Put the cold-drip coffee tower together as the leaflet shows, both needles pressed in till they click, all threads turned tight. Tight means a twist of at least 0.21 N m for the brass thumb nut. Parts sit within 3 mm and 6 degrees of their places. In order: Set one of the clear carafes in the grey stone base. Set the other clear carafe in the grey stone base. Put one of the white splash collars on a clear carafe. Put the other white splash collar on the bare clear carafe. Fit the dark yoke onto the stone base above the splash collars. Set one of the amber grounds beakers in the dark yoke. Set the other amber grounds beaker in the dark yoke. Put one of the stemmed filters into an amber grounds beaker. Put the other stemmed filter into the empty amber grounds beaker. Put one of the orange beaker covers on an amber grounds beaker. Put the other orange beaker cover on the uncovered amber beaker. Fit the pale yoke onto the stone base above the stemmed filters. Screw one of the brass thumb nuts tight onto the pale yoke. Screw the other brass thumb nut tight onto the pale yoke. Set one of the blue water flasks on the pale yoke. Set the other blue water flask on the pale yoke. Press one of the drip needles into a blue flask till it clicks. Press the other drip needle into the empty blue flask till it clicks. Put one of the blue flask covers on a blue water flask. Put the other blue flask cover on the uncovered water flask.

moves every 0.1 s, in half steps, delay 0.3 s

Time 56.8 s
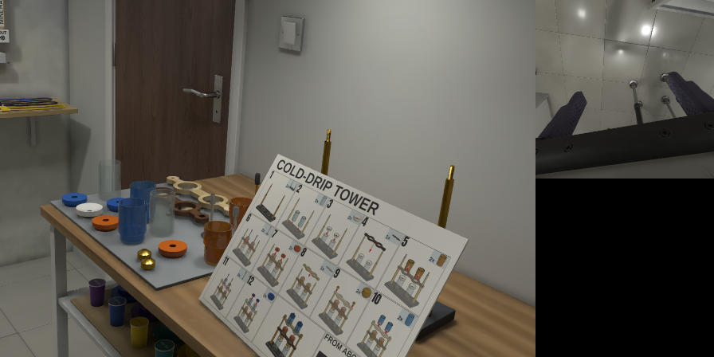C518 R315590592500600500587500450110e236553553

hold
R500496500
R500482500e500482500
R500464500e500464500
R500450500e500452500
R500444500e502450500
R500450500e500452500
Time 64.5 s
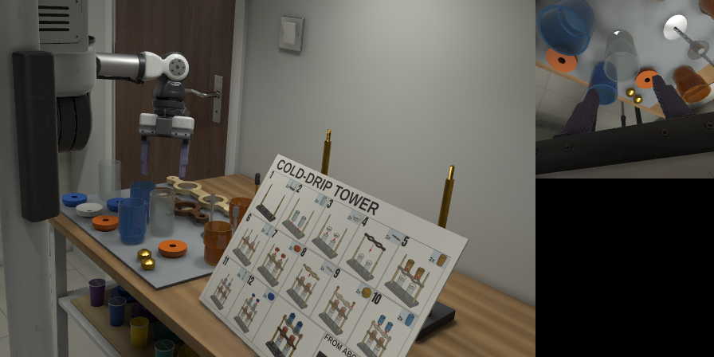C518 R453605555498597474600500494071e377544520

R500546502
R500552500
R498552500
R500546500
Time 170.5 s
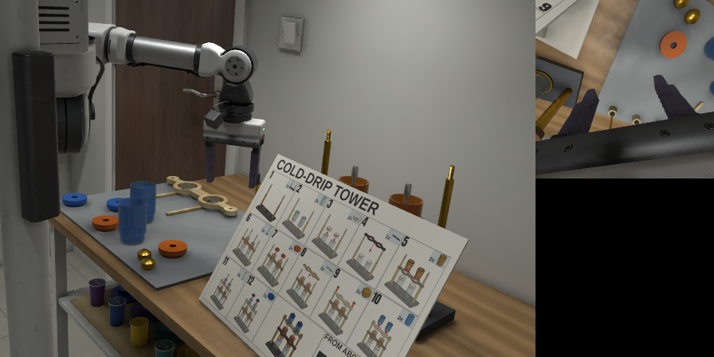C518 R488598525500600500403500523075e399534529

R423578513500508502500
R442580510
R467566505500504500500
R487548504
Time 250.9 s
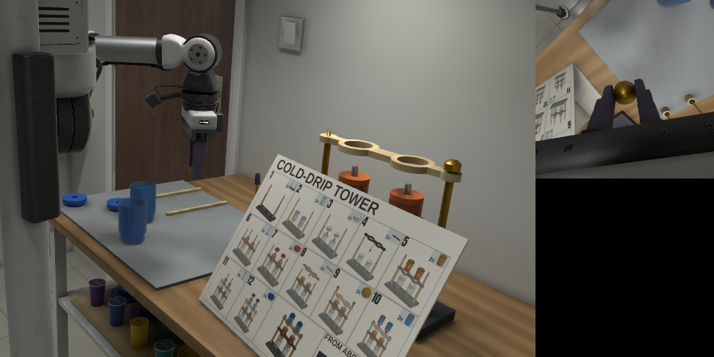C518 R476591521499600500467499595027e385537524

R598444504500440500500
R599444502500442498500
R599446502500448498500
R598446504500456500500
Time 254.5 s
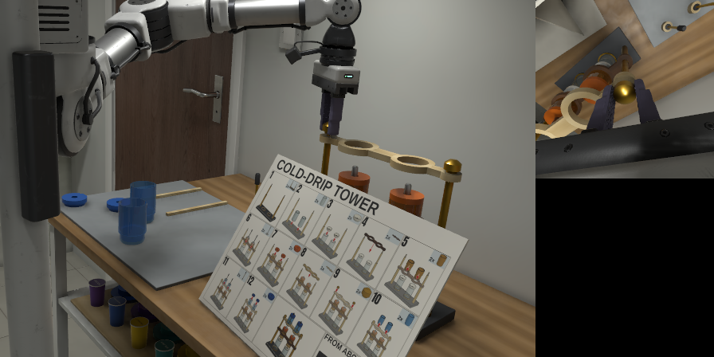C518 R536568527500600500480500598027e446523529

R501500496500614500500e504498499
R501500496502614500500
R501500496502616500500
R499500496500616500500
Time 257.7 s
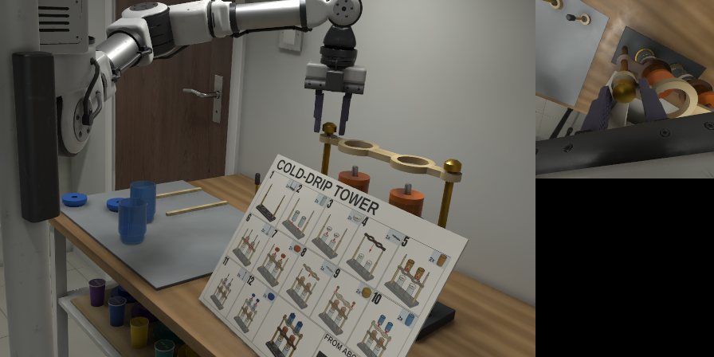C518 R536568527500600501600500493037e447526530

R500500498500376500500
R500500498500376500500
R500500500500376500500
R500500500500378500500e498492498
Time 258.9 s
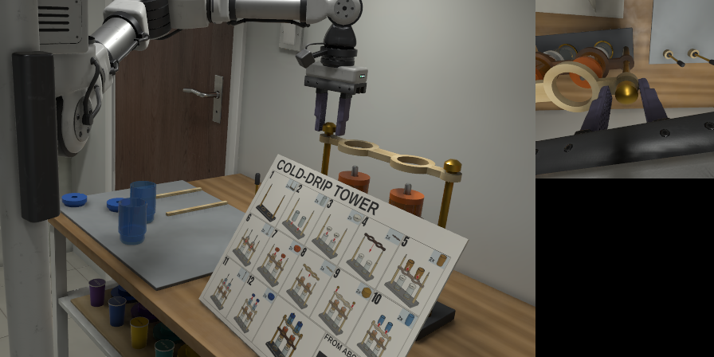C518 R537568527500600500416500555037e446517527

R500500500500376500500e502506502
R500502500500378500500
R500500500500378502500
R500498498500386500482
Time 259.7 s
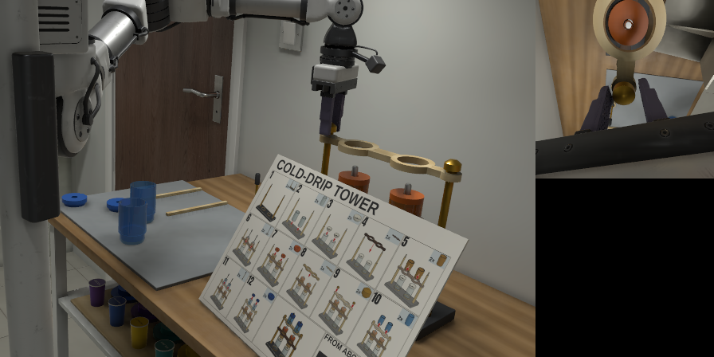C518 R537568527500600501456501410037e445513525

hold
R498500498500508500500
R498500498500546500500
R498500498500588500490
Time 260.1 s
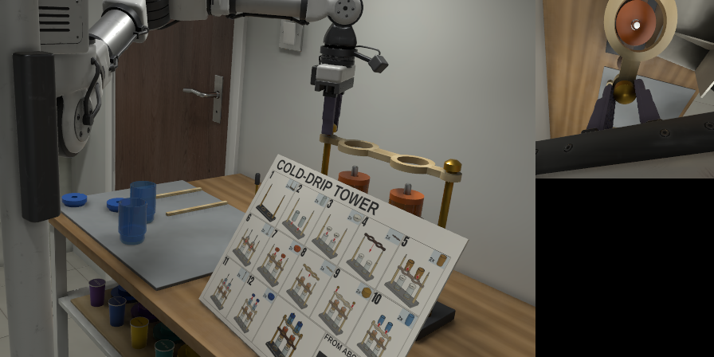C518 R537568527500600500461500408027e445512525

R500500498500612500500
R500500498500618500500
R500500498500618500500
R500500498500616500500
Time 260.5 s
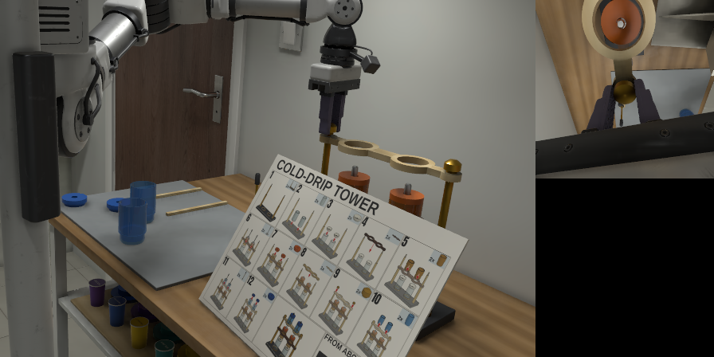C518 R537568527500600500428500430027e445514526

R500500498500616500500
R500500498500616500500
R500500498500616500500e505530509
R500500498500618500500
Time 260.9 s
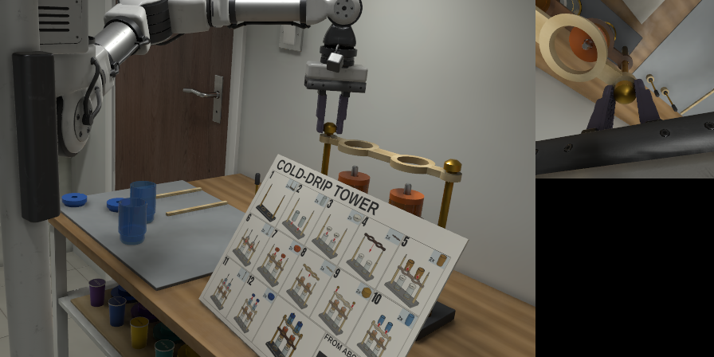C518 R536568527500600500400500506027e446519528

R500500498500618500500
R502500498500616500500
R502500498500616500500
R502500498500616500500
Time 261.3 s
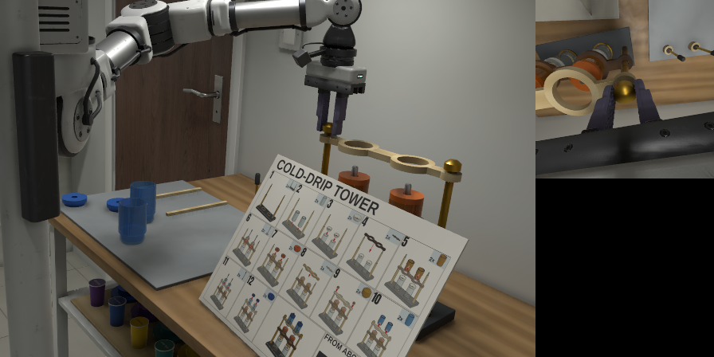C518 R536568527500600500437500578027e447525529

R502500498500616500500e498492498
R502500498500616500500
R503500496500616500500
R503500496500618500500
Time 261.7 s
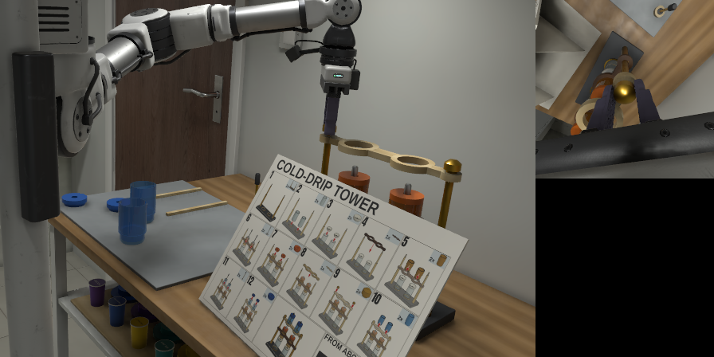C518 R536568527500600500515500599027e447528530

R503500496500618500500e498490498
R501500496500616500500
R501500496500616500500
R501500496500616500500
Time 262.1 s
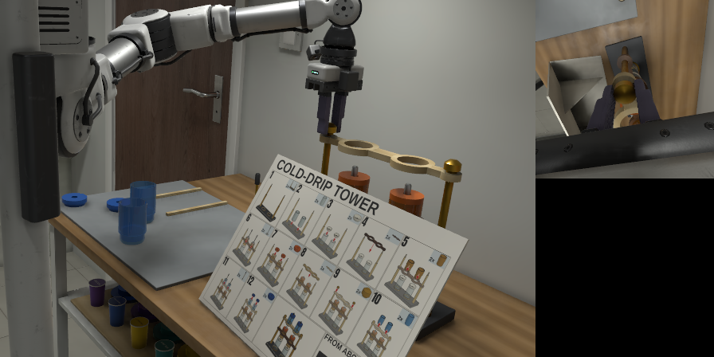C518 R536568528499600500583500556027e448528530

R501500496498616500500e496498499
R501500496498616500500e494486497
R501500496500618500500
R501500496500618500500
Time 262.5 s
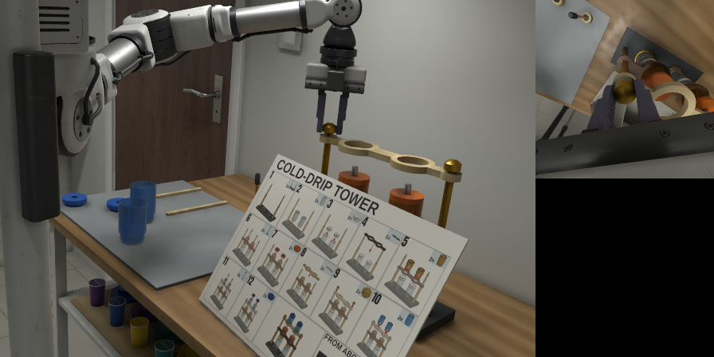C518 R537568528500600501597500477027e448529530

R499500496500616500500
R499500496500608500500
R499500496500570500500
R498500498500528500500
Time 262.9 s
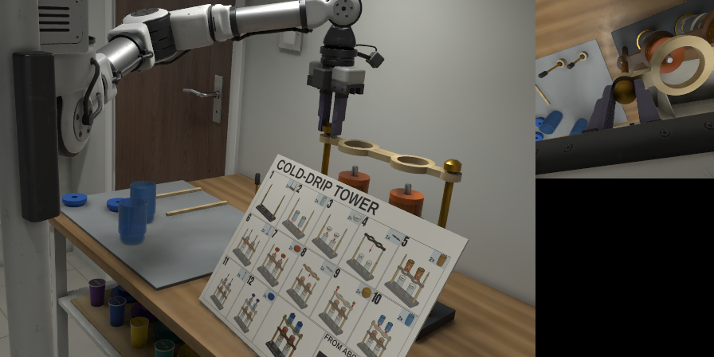C518 R537568527500600501549501413027e447528530

R498500498500506500500
hold
hold
R498500498500498500511
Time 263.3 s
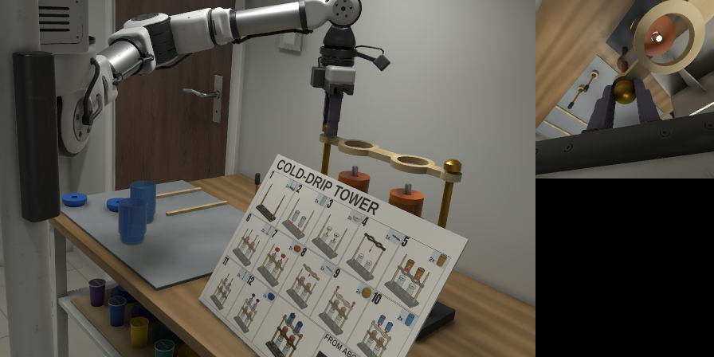C518 R537568527500600500509500400027e448530531

hold
hold
hold
R500500500500492500500
R500500500500454500500
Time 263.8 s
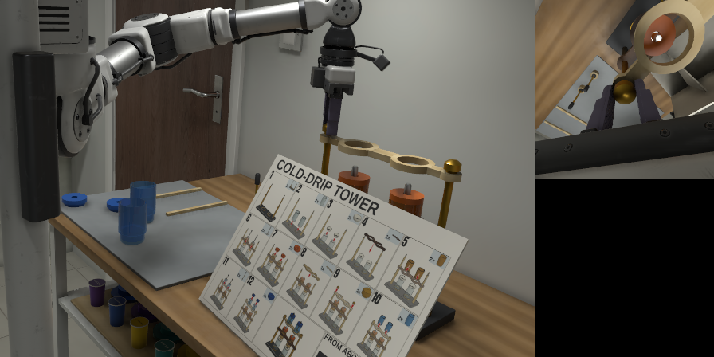C518 R537568527500600500509500400035e448530531

R500500500500412500500
R500500500500388500500
R500500500498384500500
R500500500498384500500
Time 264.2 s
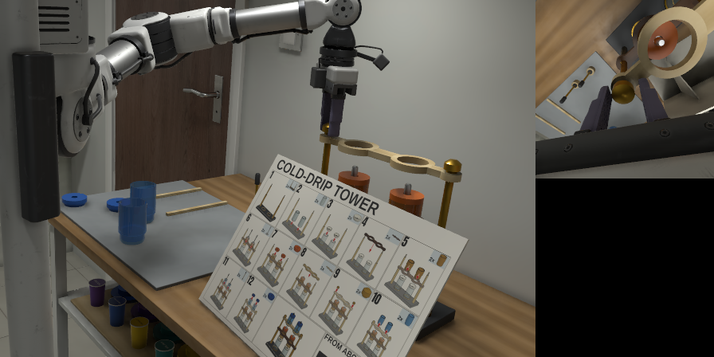C518 R537568527500600501530501405038e448530530

R500500502500384500500
R500500500500384500500
R500500500500384500500
R500500500498384500500
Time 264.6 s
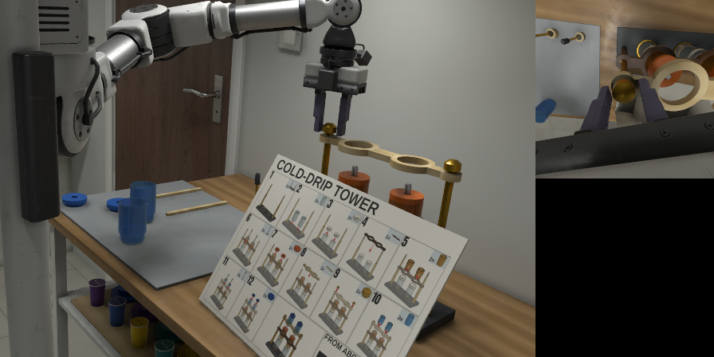C518 R536568527500600500590500457038e447526530

R502500500500384500500
R500500500500384500500
R500500498500384500500
R500500500500384500500
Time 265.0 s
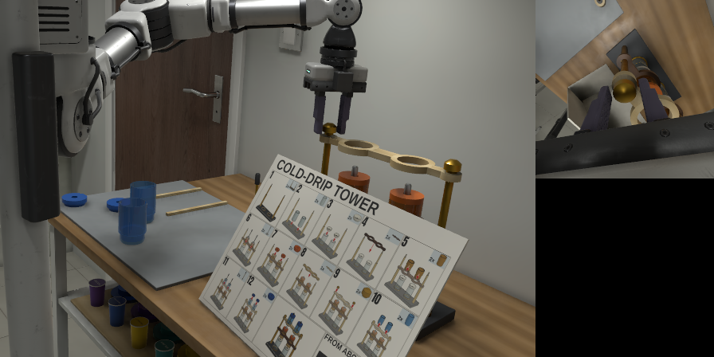C518 R537568527500600500593500537038e446522529

R500500500500384500500e497488495
R500500500500384500500e498498500
R500500500500384500500
R500498500500384500500e500504502
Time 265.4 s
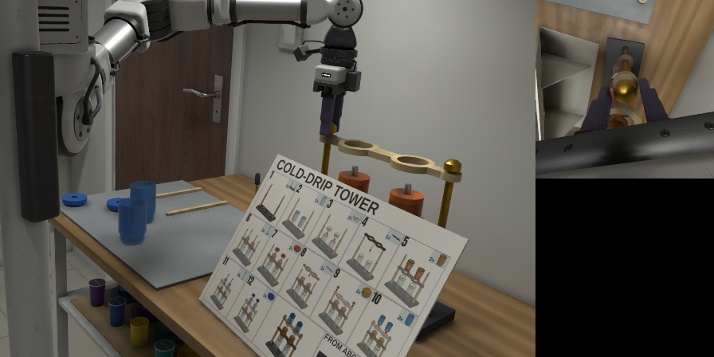C518 R537568527499600500535500594038e446518527

R500498498500384500500
R500502500500384500500e498494498
R500500500500384500500e498502500
R500500500500384500500e500506502
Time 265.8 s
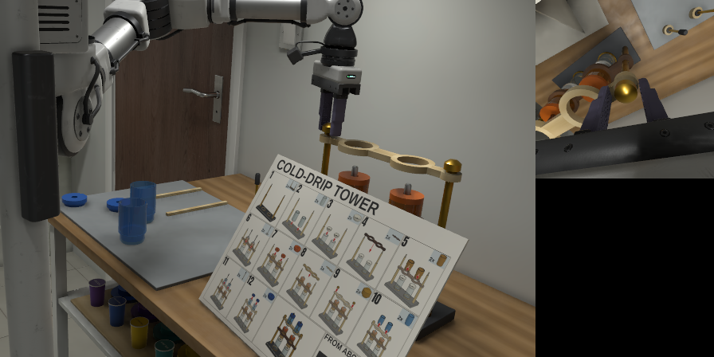C518 R537568527500600500455500589038e446517527

R500500500500384500500e500500500
R500500500500384500500e500502502
R500500500500384500500
R500500500500384500500e500494498
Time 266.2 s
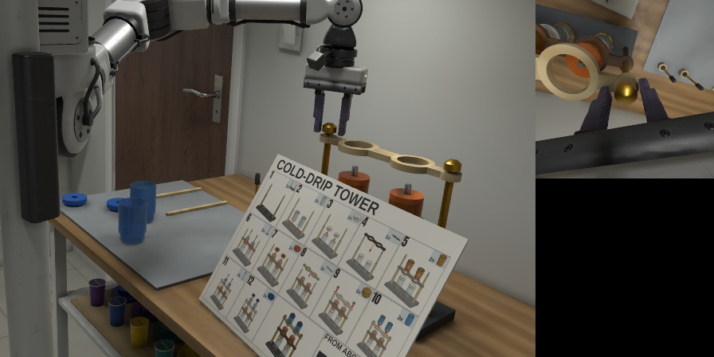C518 R537568527500600500404500527038e446517527

R500500500500384500500e502504500
R500500500500384500500
R500500502500390500482e501488496
R500498500500428500500
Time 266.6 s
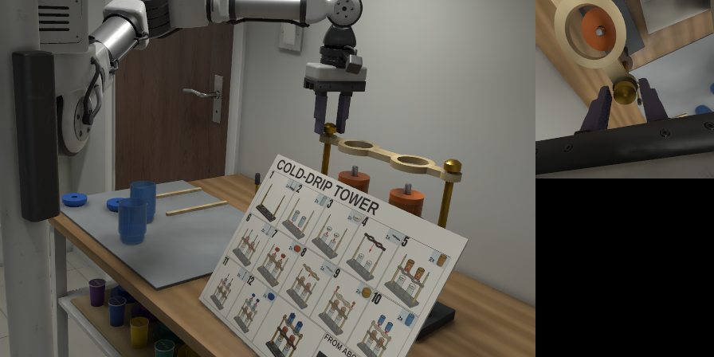C518 R537568527500600500415500448038e445516527

hold
hold
hold
hold
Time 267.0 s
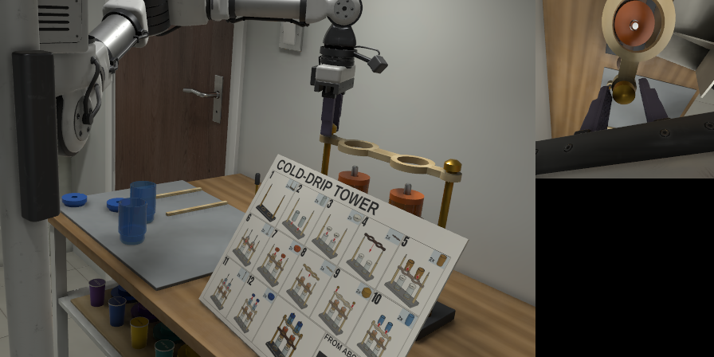C518 R537568527500600500462500408038e445515526

R498500498500508502500
R498500498500546502500
R498500498500588500490
R498500498500612500500
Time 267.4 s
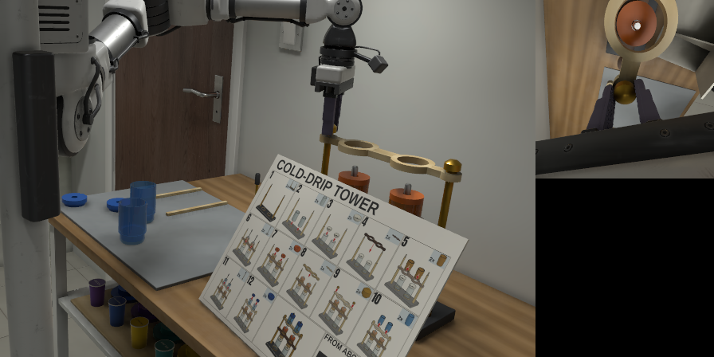C518 R537568527500600501462501408027e445515526

R498500498500618500500
R500500498500618500500
R500500500500618500500
R500500500500618500500
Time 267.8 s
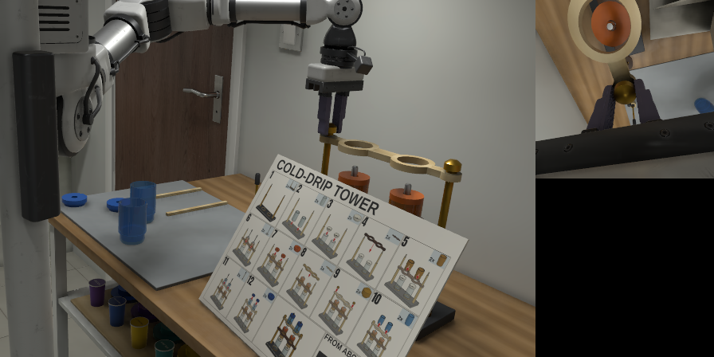C518 R537568527500600500416500446027e446518527

R500500500500616500500
R500500500500616500500
R502500500500616500500
R502500500500616500500
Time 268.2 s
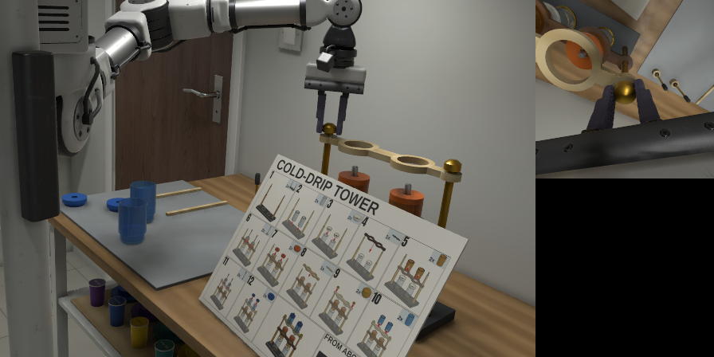C518 R536568527500600500404500526027e446522529

R502500500500616500500
R502500498500616500500e504506501
R502500498500616500500e500496498
R502500498500618500500
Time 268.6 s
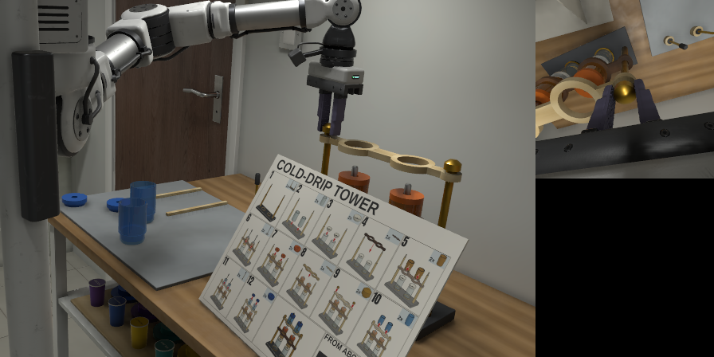C518 R536568527500600500454500589027e447526530

R502500498500618500500
R502500498500616500500e502510502
R503500496500616500500e498490498
R503500496500616500500
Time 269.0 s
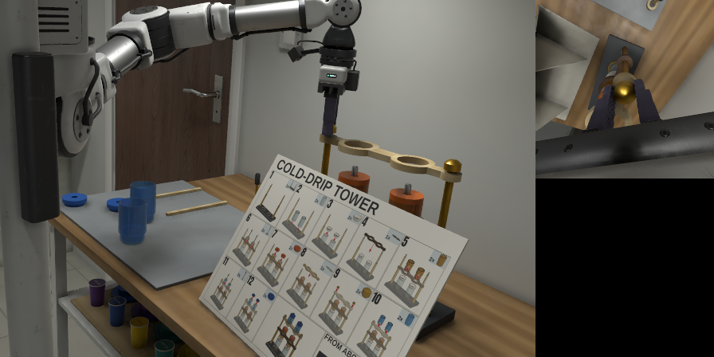C518 R536568527499600500535500594027e447527530

R503500496500616500500
R501500496498616500500
R501500496498618500500e498490498
R501500496500618500500
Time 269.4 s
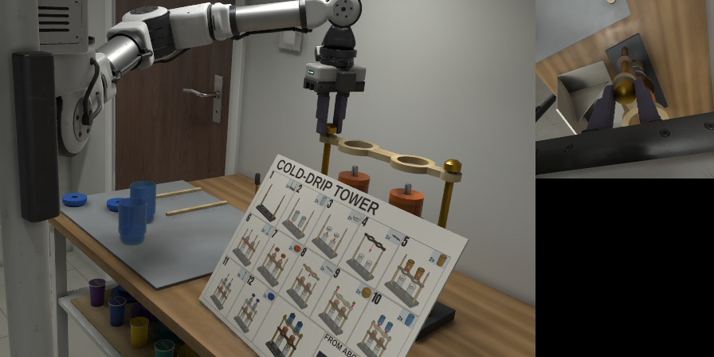C518 R536568528499600501592500539027e447527530

R501500496500616500500
R501500496500616500500
R501500496500616500500
R499500496500616500500
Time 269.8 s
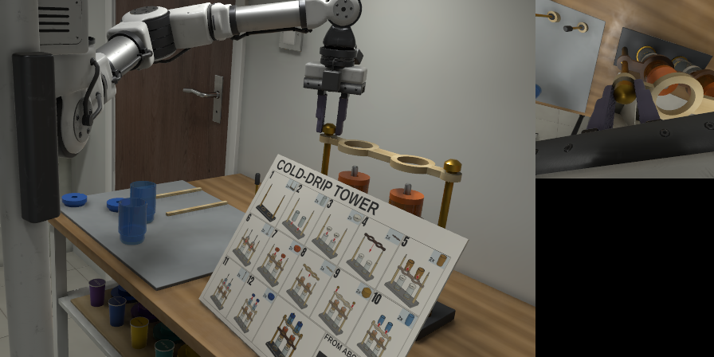C518 R537568528500600501591500458027e447527530

R499500496500610500500
R499500496500572502500
hold
R498500498
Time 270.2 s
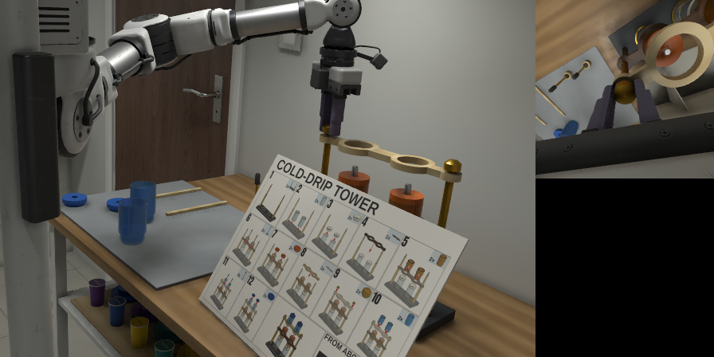C518 R537568527500600501531500405027e448531531

R498500498500500500500
hold
R498500498500500500510
hold
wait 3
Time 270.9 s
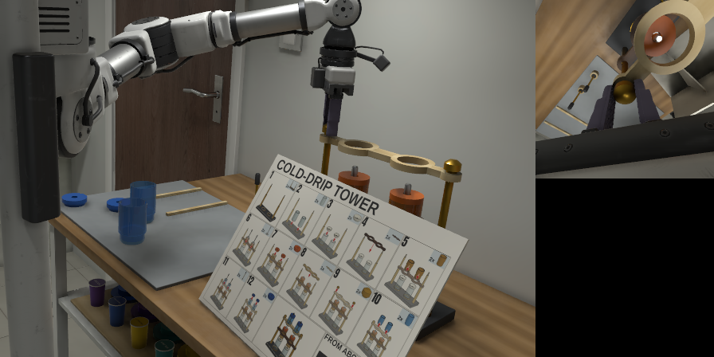C518 R537568527500600500509500400027e448532531

hold
R500500500500492500500
R500500500500454500500
R500500500500412500500
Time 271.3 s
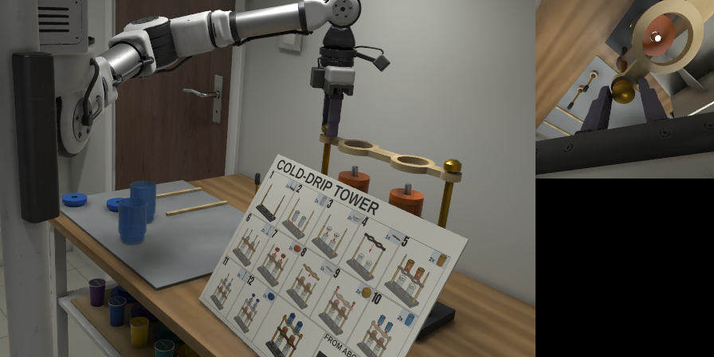C518 R537568527500600500509500400037e448532531

R500500500500388500500
R500500500498384500500
R500500502498384500500
R500500500500384500500
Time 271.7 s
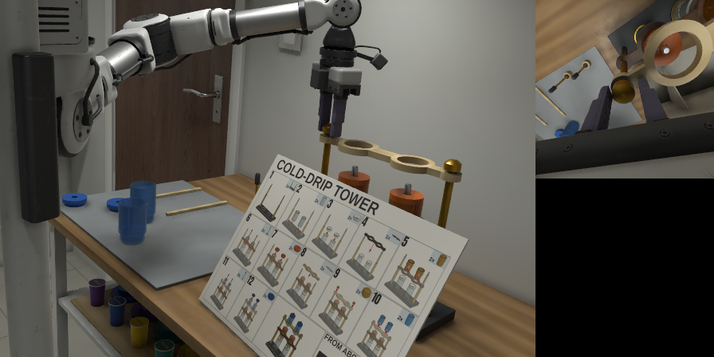C518 R537568527500600501548500412037e448531531

R500500500500384500500
R500500498500384500500
R500500500498384500500
R500500500500384500500
